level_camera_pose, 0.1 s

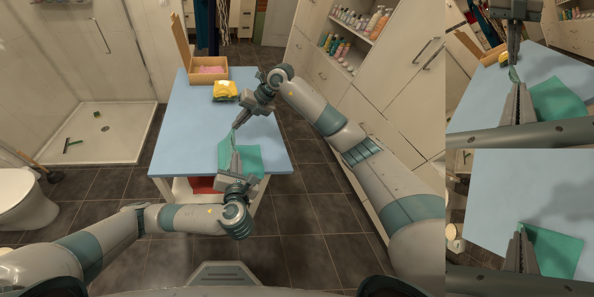R 54 489 534, -48 87 11, 88 47 9, 3. L 48 499 380, 6 27 96, 95 27 -13, 3. Base. Head 0 50. Camera 637, 0 77 64, 100 0 0
R513622383452587511588547509003 L512625345506527596595527487003 B500500500 E500500

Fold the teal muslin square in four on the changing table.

R519625384444582510583555510003 L517627345507527596590541482003
